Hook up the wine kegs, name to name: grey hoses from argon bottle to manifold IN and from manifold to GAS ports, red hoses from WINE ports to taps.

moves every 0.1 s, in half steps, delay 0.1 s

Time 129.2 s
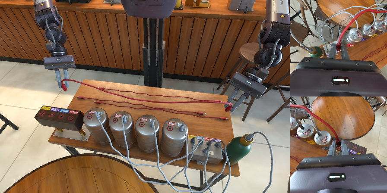C551 R409628369508566426403488478015e374558488 L574632337449571451423489563015e630559441

R489492457490534488500 L456482469480484503500
R489492461490534489500 L455482473482486501500
R489494461490534491500 L447486476482488501500e489506471
R491496461491534493500 L436486478482490499500e484506464
R494496465493528495500 L418488483488494498500
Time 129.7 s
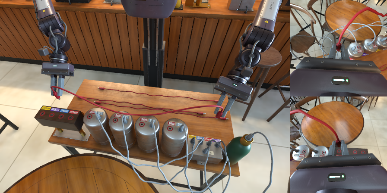C551 R406627356490559420401498511015e375559477 L560628329456560433416497554015e629561438

R495498472496518499500 L402492494494498499500
R496504487498510500500 L394498510
R500512500 L395508524
R504530510 L402528531e461522448
R506550513e506510485 L416544530e459524450
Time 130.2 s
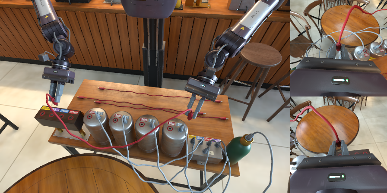C551 R405629351481557420403500523015e377561469 L533629329457558430415500552015e622565425

R506570511e509516478 L440560526e463530462
R504576510e510524476 L467570520e471530474
R504564510 L488556512
R503538508 L497532509
R503514508 L501512508
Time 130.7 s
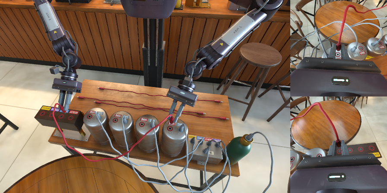C551 R406647353481557420403500523015e379566465 L522644334458558430415500552015e614571417

hold
R501498504
hold
hold
hold
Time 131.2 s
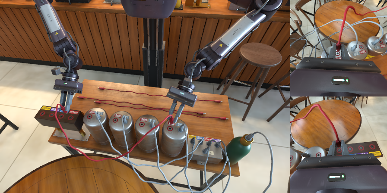C551 R406648354481557420403500523015e379567464 L522645335457558430415500552015e613572417

R502498502 L502498502
L502500502
hold
hold
hold
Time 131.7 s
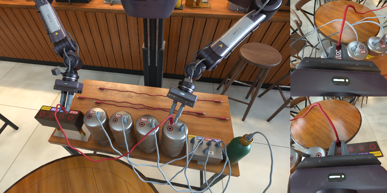C551 R406648354481557420403500523015e379567464 L522645335457557430415500552015e613572417

hold
hold
hold
R502500502 L500500502
R503512504 L501512504
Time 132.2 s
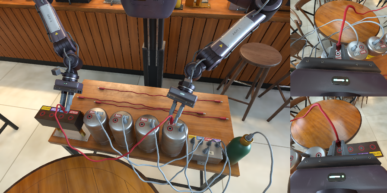C551 R406648354481557420403500523015e379567464 L522646335457558430415500552015e613572417

R503526506 L499526504
R503532504 L499534504
R500532502 L499532504
R501526504 L502524502
R501518504 L500518502
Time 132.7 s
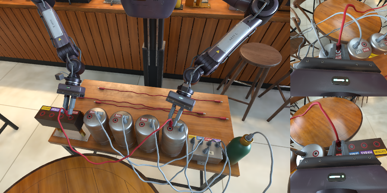C551 R406655354481557420403500523015e381570462 L521653335457558430415500552015e612576416

R501514504 L500514502
R500512502 L501514504
R500514502e508504485 L503514504
R500516502 L503516504
R501516504 L503516504
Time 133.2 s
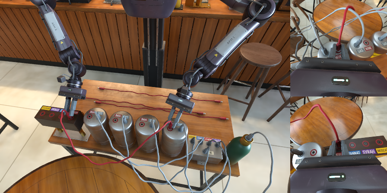C551 R406659354481556420403500523015e382571460 L521656335457556429415500552015e610578416

L501514504
R500514502
hold
hold
R503520506 L503520508
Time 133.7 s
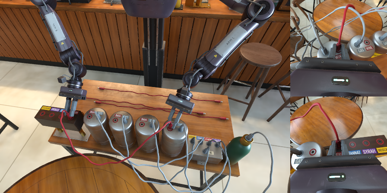C551 R406659354481556420403500523015e382572459 L521657335457556429415500552015e610578415

R504536512506498499500 L504536512506500497500
R505548515508498499500 L505546515
R507554517 L505550517509500494500
R507554517514498498500 L505546517e493502493
hold
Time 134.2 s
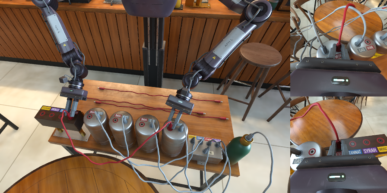C551 R406661354479554418403500524015e383574459 L522659335457554427414500551015e608580415

L505546517
hold
R506534513512496498500 L502534514
R503516506510496498500 L501516506511502494500
R502504502 L500504502509502494500
R502496500506498499500e498486498 L500498502
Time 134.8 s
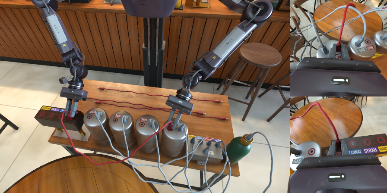C551 R406661354480555419403500524015e383574459 L522659335457555428414500551015e609579415

R502494502 L500496502
R502494502
L500496502500500500500
hold
R502494502498500500513 L500496502500500500513
hold
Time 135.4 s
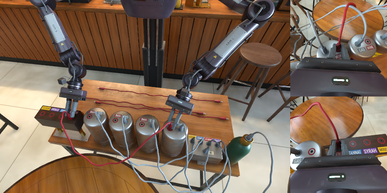C551 R406661354481558421403500523015e382572459 L521659335458558430414500552015e609578415

hold
hold
hold
hold
hold
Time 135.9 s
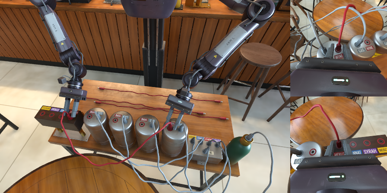C551 R407660354481557420403500523028e382572459 L521658335458557430414500552028e609578415

hold
hold
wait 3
L503500504
R501500504
hold
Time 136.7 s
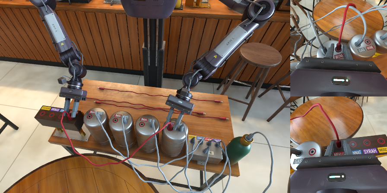C551 R407660354481557420403500523028e382572459 L522658335458558430414500552028e609578415

hold
R501496504 L501496506
R503486516 L509486515
R507472531502498500500 L519474527
R513464553508494499500 L538462546500502498500
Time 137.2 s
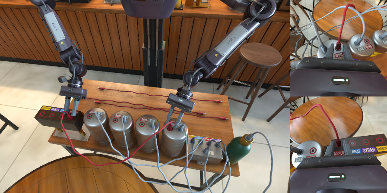C551 R407659356481558421403500523028e381571461 L523657337458558430414500552028e611577416

R518464568514490500500 L553458560499506494500
R517476566522484500500 L554470556501508492500
R513492553528480499500 L546486545502510489500
R508504537530478499500 L538498532502510488500
R507512531532476499500e499478494 L535504525504512487500
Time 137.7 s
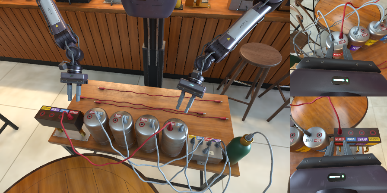C551 R411653372492572431400497509028e376565473 L535649350458561433418506557028e623569428

R507512531531476501500 L535506525504512485500
R510512533529476501500 L537508528503512483500
R510516537529474501500 L540510532503512483500
R508520537527472502500 L542512531505512483500
R508524537525472504500 L544516531505512481500
